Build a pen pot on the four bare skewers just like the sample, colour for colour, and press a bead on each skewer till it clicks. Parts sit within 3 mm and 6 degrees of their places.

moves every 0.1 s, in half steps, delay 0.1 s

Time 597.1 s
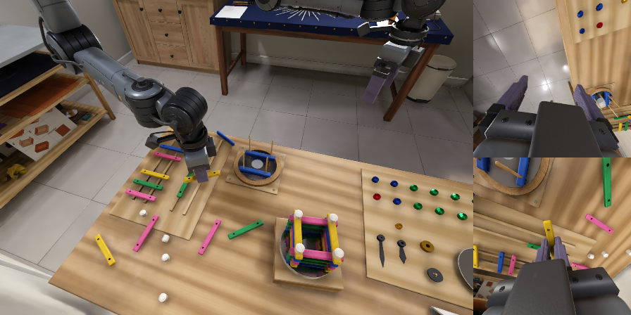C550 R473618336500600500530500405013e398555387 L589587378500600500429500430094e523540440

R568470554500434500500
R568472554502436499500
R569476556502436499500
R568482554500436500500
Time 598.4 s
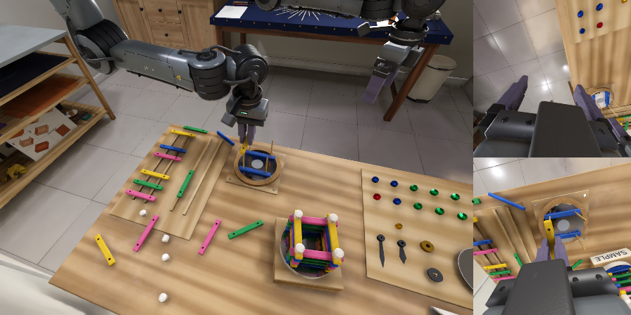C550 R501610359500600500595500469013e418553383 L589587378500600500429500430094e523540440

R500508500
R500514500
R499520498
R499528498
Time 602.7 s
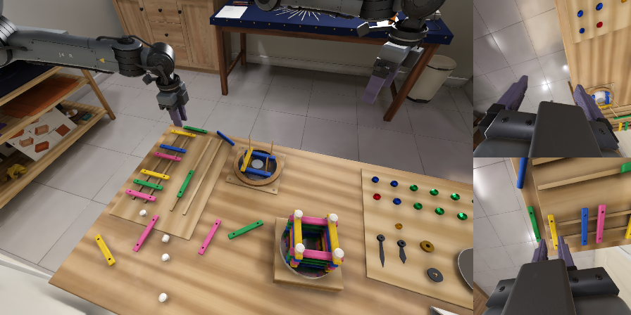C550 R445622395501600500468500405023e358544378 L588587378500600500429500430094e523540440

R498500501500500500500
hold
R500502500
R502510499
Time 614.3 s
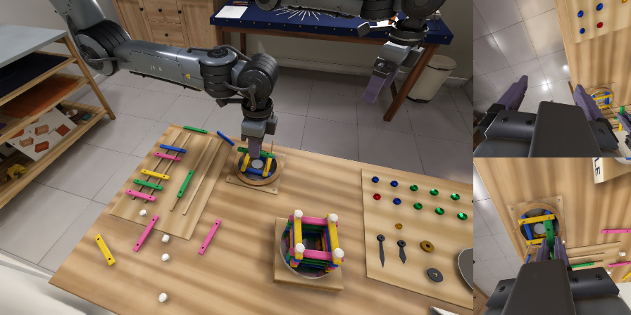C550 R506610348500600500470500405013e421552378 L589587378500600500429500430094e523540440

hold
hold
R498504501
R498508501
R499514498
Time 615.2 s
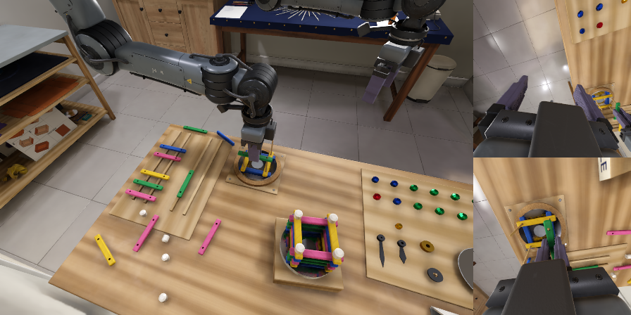C550 R506616348500600500469500405013e421552379 L589587378500600500429500430094e523540440

R502554499
R502548499
R500534500
R500518500
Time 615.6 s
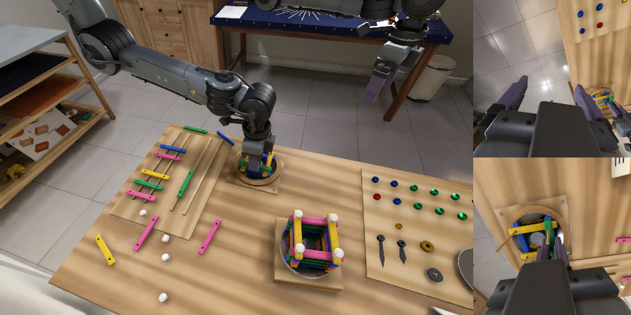C550 R507626348500600500469500405013e423551378 L589587378500600500429500430094e523540440

hold
hold
hold
R498500501500502500510
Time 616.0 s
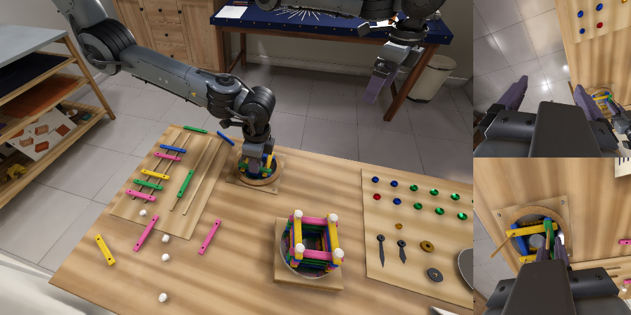C550 R507628348500600500469500405013e424551378 L589587378500600500429500430094e523540440

hold
hold
hold
hold
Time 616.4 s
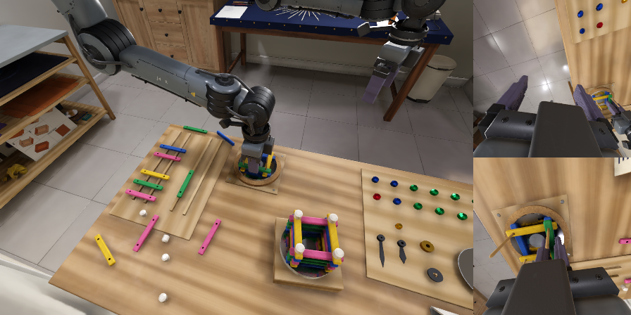C550 R506628348500600500469500405013e423551378 L589587378500600500429500430094e523540440

hold
R500496500
R500480500
R500460500
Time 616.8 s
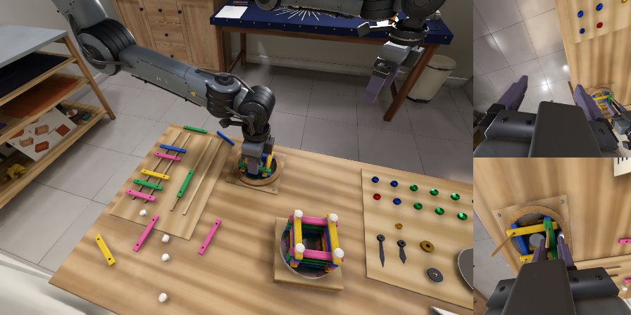C550 R506627348500600500469500405023e423551378 L589587378500600500429500430094e523540440

R500434500
R496418499
R468434496
R432462493
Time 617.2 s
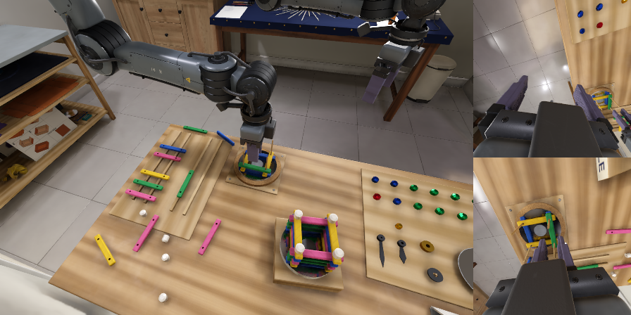C550 R506612348501600500469500405023e421552379 L589586378500600500429500430094e523540440

R400486489
R383502487
R377516487
R379528486
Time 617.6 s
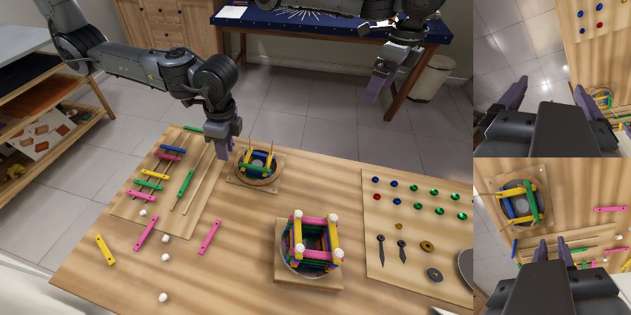C550 R483609346501600500469500405023e404555385 L589587378500600500429500430094e523540440

R380536486
R381540488
R383542489
R385542489
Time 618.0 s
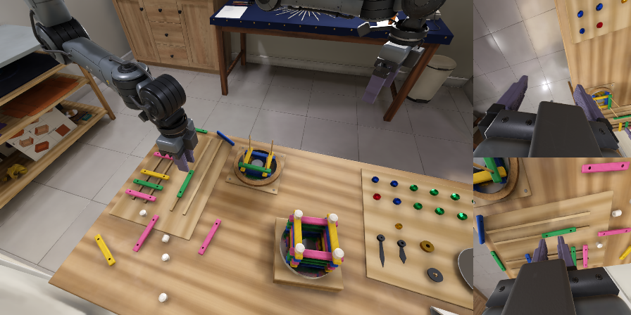C550 R456617343501600500469500405023e387553397 L589587378500600500429500430094e523540440

R387538486
R391534487499500502500
R415522491
R445510494
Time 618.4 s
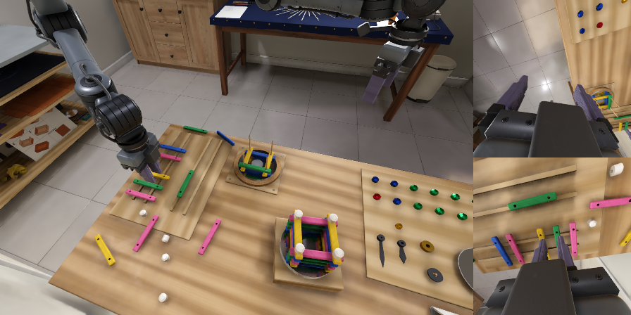C550 R432625340500600500469500405023e380549410 L589587378500600500429500430094e523540440

R477504498
R494502500e504500507
Re505500505
hold
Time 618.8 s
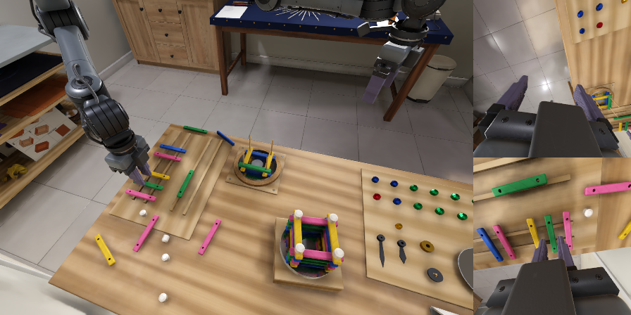C550 R427626340500600500469500405023e380548414 L589587378500600500429500430094e523540440

hold
R499516498
R502530499
R502536499
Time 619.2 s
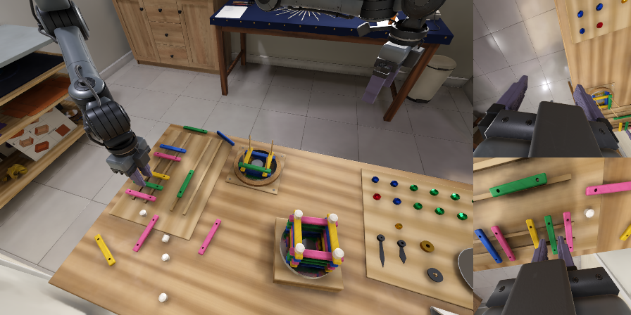C550 R427629340500600500469500405023e380548413 L589587378500600500429500430094e523540440

R499534498
R500520500
hold
hold
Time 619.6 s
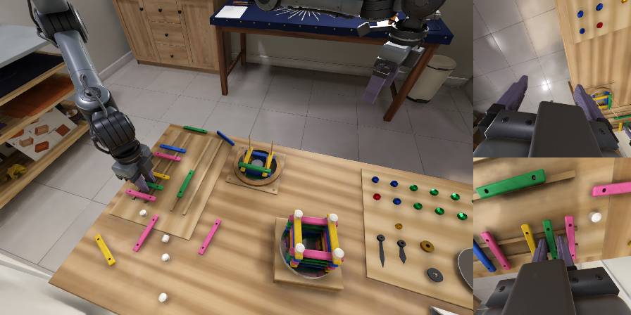C550 R427634339500600500469500405023e380549411 L589587378500600500429500430094e523540440

R498500501500500500487
hold
hold
hold
hold
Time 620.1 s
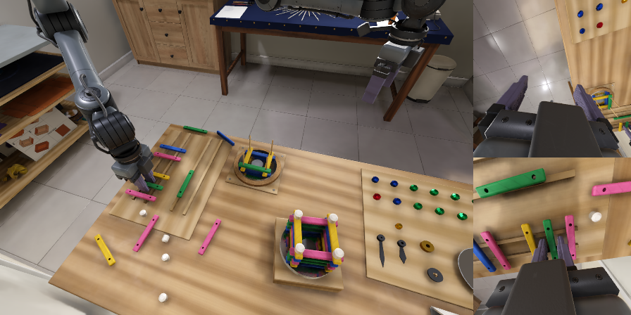C550 R427634340500600500469499405022e380549411 L589587378500600500429500430094e523540440

hold
hold
R500500500500500500497
R500500500500500500497
R500500500500500500497
R500500500500500500497
R500500500500500500506
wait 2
R502478501
R509452504
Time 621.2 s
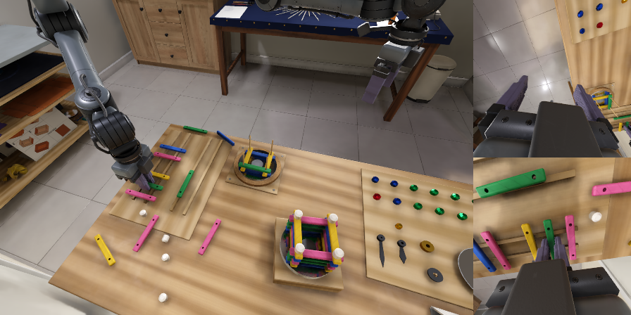C550 R427634340500600500469500405013e380549411 L589587378500600500429500430094e523540440

R538430511
R573420518
R600428525
R614446532
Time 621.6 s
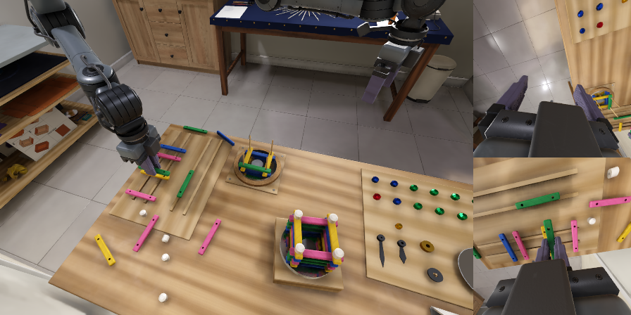C550 R438618343500600499469499405013e378548411 L589587378500600500429500430094e523540440

R621460536
R626470537
R628478537
R629484536
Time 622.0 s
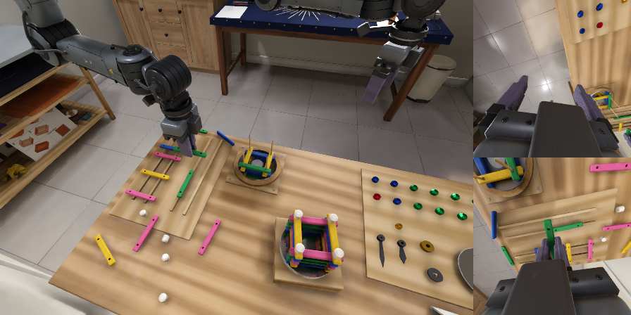C550 R465610351499600499469499405013e383553395 L589587378500600500429500430094e523540440

R630488538
R628494539
R626502537501500498500
R619506535
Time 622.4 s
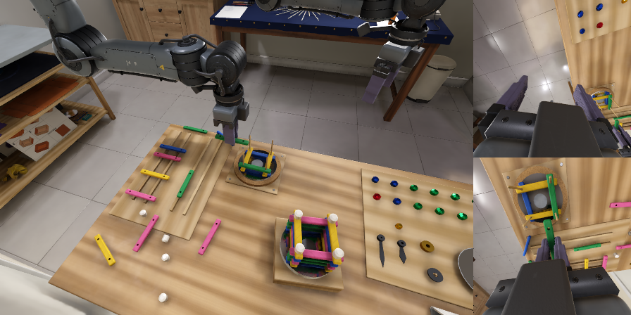C550 R494608359499600499469499405013e404555384 L589587378500600500429500430094e523540440

R592508526
R558508518
R527506507
R507502502
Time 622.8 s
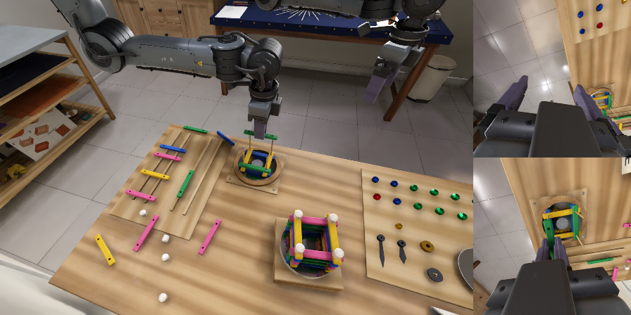C550 R512610364500600500469500405013e422552382 L589586378500600500429500430094e523540440

hold
hold
hold
R500504500
R500508500
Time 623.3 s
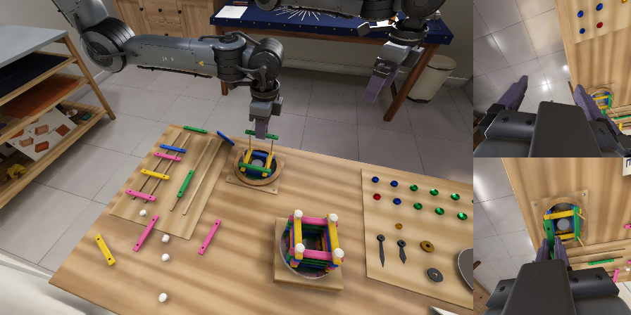C550 R512610364500600500469500405013e423551382 L589587378500600500429500430094e523540440

R500514500
R500520500
R500526500
R500532500
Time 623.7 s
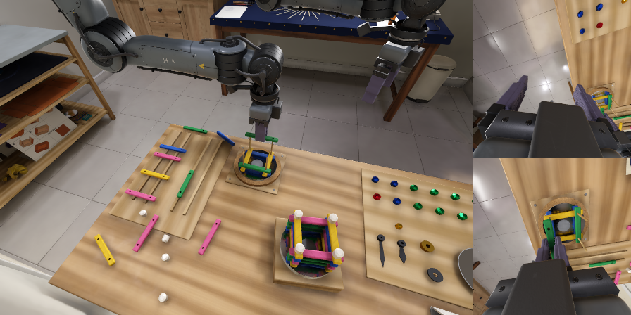C550 R512613365500600500469500405013e423551382 L589587378500600500429500430094e523540440

R500544500
R500556500
R500550500
R500534500
